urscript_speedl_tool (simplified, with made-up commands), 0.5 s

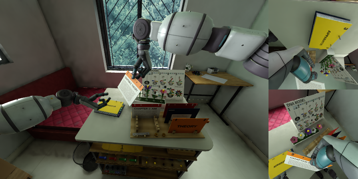R 6 231 514, -56 81 -16, 77 58 25, 0, tips 21 49 153, 25 68 155, 9 56 78. L -198 395 529, 85 -24 46, -39 -88 27, 6, tips 21 -39 153, 24 -77 155, 9 -54 93. Base. Head 0 32. Camera 572, 0 53 85, 100 0 0

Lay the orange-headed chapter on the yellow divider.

right: speedl(in_tool([0.079, -0.028, 0.033, 0.49, 0.21, 0.73]), a=5)
right: rq_move(255)
right: set_thumb([0.000, 0.000, 0.000])
right: set_index([0.000, 0.000, 0.000])
right: set_middle([0.000, 0.000, 0.000])
left: speedl(in_tool([-0.015, 0.040, 0.058, -0.32, -0.91, 0.01]), a=5)
left: rq_move(242)
left: set_thumb([0.000, 0.000, 0.000])
left: set_index([0.000, 0.000, 0.000])
left: set_middle([0.000, 0.000, 0.000])
set_base([0.000, 0.000, 0.000])
set_head([0.00, 0.00])
